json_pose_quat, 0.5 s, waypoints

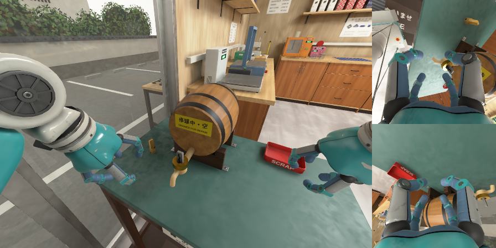R 334 -260 214, 40 4 -92, 39 90 21, 40, tips 0 -26 123, 27 0 123, 0 27 123, -27 0 123. L 340 137 213, 36 -16 -92, 73 66 17, 58, tips 0 36 123, 35 0 123, 0 -35 123, -35 0 123. Base. Head 2 34. Camera 134 -10 454, 84 3 -54, 3 -100 -1
{"right": {"position": [0.334, -0.260, 0.214], "rotation": [0.194, 0.217, 0.955, 0.064], "gripper": 0.040, "thumb": [0.000, -0.026, 0.123], "index": [0.027, 0.000, 0.123], "middle": [0.000, 0.027, 0.123], "ring": [-0.027, 0.000, 0.123]}, "left": {"position": [0.340, 0.137, 0.213], "rotation": [0.200, 0.413, 0.889, 0.005], "gripper": 0.058, "thumb": [0.000, 0.036, 0.123], "index": [0.035, 0.000, 0.123], "middle": [0.000, -0.035, 0.123], "ring": [-0.035, 0.000, 0.123]}, "base": [0.000, 0.000, 0.000], "head": [0.033, 0.592]}

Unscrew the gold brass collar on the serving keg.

{"right": {"position": [0.346, -0.254, 0.212], "rotation": [0.190, 0.217, 0.956, 0.061], "thumb": [0.000, -0.027, 0.124]}, "left": {"position": [0.353, 0.141, 0.209], "rotation": [0.191, 0.425, 0.885, 0.004], "thumb": [0.000, 0.036, 0.124]}, "head": [0.034, 0.591]}
